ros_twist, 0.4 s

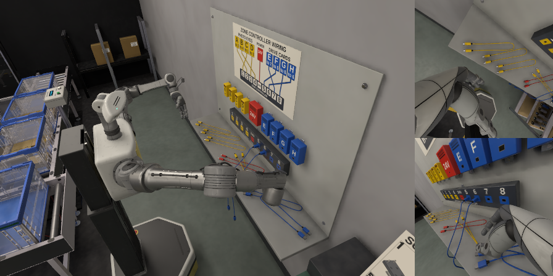R 624 -262 896, -30 71 -64, 93 38 -2, 11, tips 15 31 135, 16 70 135, 7 47 80, -11 44 71. L 463 408 990, -23 -89 -38, -37 -28 89, 104, tips 9 10 133, 25 -112 135, 6 -113 135, -11 -113 131. Base. Camera 160 -1030 1856, 24 76 -60, 93 -37 -10

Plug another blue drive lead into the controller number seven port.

right_twist: {linear: {x: -0.015, y: -0.027, z: -0.129}, angular: {x: 0.04, y: -0.02, z: 0.41}}
right_gripper: {position: 0.010}
right_thumb: {thumb_x: 0.000, thumb_y: 0.000, thumb_z: 0.000}
right_index: {index_x: 0.000, index_y: 0.000, index_z: 0.000}
right_middle: {middle_x: 0.000, middle_y: 0.000, middle_z: 0.000}
right_ring: {ring_x: 0.000, ring_y: 0.000, ring_z: 0.000}
left_twist: {linear: {x: 0.001, y: 0.001, z: -0.001}, angular: {x: 0.00, y: 0.00, z: 0.00}}
left_gripper: {position: 0.104}
left_thumb: {thumb_x: 0.000, thumb_y: 0.000, thumb_z: 0.000}
left_index: {index_x: 0.000, index_y: 0.000, index_z: 0.000}
left_middle: {middle_x: 0.000, middle_y: 0.000, middle_z: 0.000}
left_ring: {ring_x: 0.000, ring_y: 0.000, ring_z: 0.000}
cmd_vel: {linear: {x: 0.000, y: 0.000}, angular: {z: 0.000}}
